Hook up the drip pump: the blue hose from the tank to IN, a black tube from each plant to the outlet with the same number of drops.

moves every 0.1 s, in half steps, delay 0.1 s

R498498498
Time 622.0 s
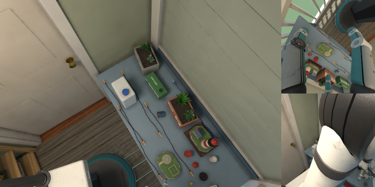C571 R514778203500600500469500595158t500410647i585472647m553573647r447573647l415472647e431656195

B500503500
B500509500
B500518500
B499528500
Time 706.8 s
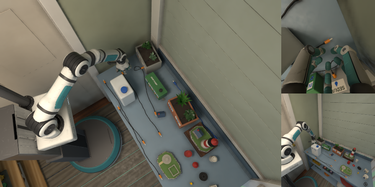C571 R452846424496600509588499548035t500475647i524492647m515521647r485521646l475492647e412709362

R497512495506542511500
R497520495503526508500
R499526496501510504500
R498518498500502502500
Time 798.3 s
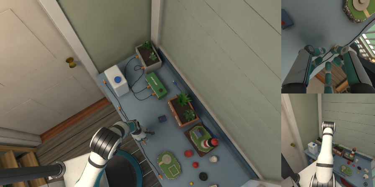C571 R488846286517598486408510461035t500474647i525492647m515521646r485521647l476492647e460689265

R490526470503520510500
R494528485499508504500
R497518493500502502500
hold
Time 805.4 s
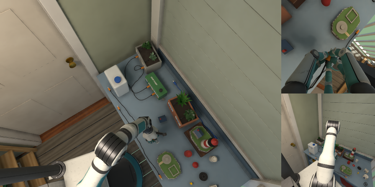C571 R511831283526592470410513459010t500488646i516495645m507510646r492513646l487495646e463686261

R566426493493480493500
R566428493495480493500t500513492i490505494m487484487r507482489l516511488
R564430493495480493500t500512493
R558436492495480495500
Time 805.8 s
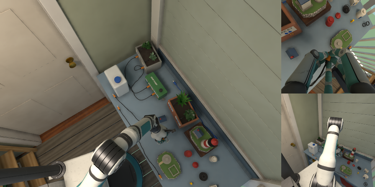C571 R527813282537588471419515444011t500488646i517495645m507511646r492514646l487496646e463678252

R550444493497484495500i490504495m487484487
R535460495497488495500
R523474495498492498500
R510486497
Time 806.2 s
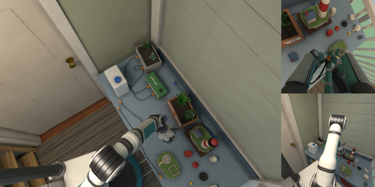C571 R536804281541587472425515436011t500488646i517495645m507511646r492514646l487496646e463675248

hold
R498498498500500498500i491504495m486484487r508481489l516512488
hold
hold
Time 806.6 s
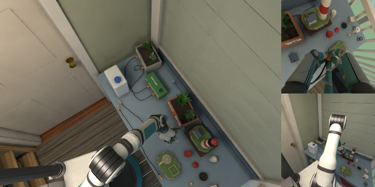C571 R537804281542586473425516435011t500488646i517495645m507511646r492514646l487496646e463675248

hold
hold
R505476497500498500500m486484486r508480487l516513487
R512450498498494498500
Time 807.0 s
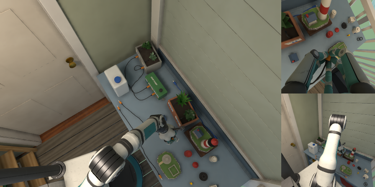C571 R537803281542586473425516435011t500488646i517495645m507511646r492514646l487496646e463675248

R519424497498490498500
R525412498498488498500
R529414506499486496500
R528436516499482496500i492504496
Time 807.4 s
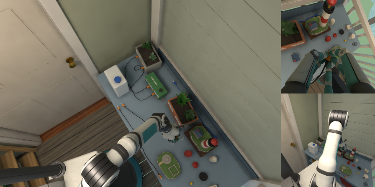C571 R543785282547585476432517428011t500488646i517495645m507511646r492514646l487496646e458668241

R512500526499476496500
R497564532499468494500
R489594531499464492500t500513492i491504495m485483484r508479486l518514486
R488598529499462492500t500515491i488505493m483481482r510477484l520514484
